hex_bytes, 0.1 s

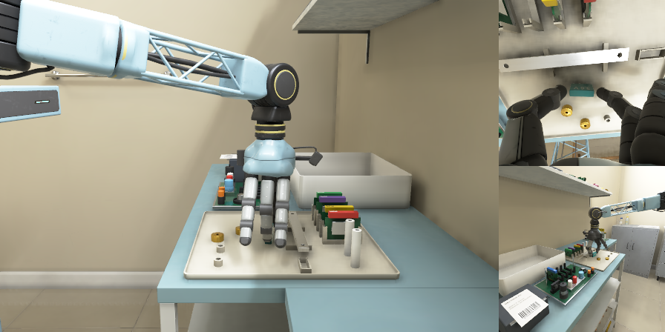R 40 282 797, 0 100 -3, -14 -3 -99, 54, tips 0 -40 176, 30 123 159, 0 38 178, -30 125 157. Camera 321, 0 20 98, 100 0 0

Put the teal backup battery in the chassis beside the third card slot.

800800800800800800B0E8008228008008008008007DF800800800800
